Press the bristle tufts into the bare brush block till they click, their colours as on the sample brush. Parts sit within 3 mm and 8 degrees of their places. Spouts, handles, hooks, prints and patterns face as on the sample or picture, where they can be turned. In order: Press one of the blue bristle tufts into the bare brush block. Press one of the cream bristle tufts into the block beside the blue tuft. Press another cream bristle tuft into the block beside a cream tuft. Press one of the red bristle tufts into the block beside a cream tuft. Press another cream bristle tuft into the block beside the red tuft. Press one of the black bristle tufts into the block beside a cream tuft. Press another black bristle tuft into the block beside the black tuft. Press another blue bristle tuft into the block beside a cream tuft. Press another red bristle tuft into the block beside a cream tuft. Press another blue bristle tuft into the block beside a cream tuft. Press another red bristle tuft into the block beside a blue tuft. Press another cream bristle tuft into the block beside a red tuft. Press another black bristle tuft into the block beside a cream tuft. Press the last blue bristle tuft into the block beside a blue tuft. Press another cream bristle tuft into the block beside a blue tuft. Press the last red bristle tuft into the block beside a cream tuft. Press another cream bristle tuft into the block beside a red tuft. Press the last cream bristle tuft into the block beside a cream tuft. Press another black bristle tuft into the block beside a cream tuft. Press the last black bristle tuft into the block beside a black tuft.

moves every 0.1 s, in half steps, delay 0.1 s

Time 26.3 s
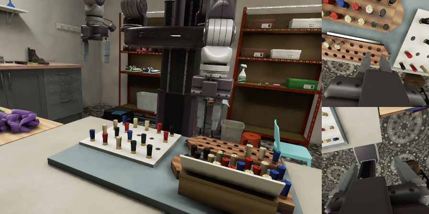C515 R435506443500600500409500542094e443381458 L532542369501600500409501541025e538418392

L399506544
L412520539
L432534532
L458546521
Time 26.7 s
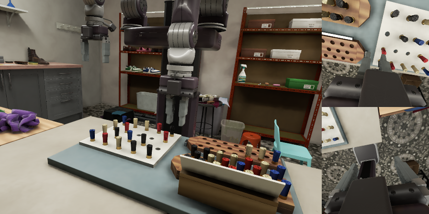C515 R434506443500600500409500542094e443381458 L513545377501600500409501541025e523419397

L478552511
L492548503
L498536501
L501518502
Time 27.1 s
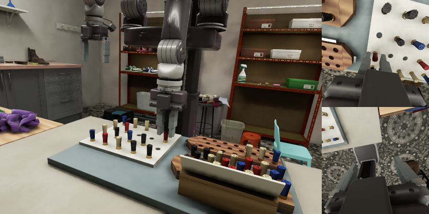C515 R435506443500600500409500542094e443381458 L509555379500600500409500541025e517429397

hold
hold
L501498502500500500475
hold
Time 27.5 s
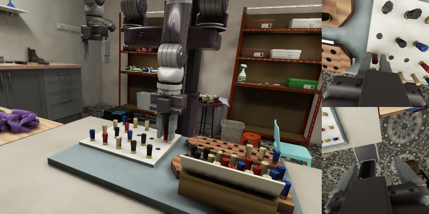C515 R435506443500600500409500542094e443381458 L509556379500600500409500540025e517431397

hold
hold
L501496502
L501480502
L501460502
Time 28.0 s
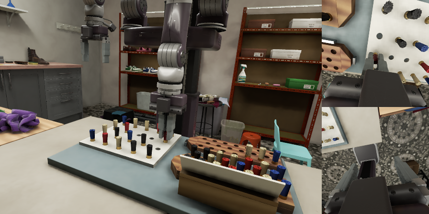C515 R435506443500600500409500542094e443381458 L509556379500600500409500540013e517431397

L509438499
L522428493
L547438483
L570460474
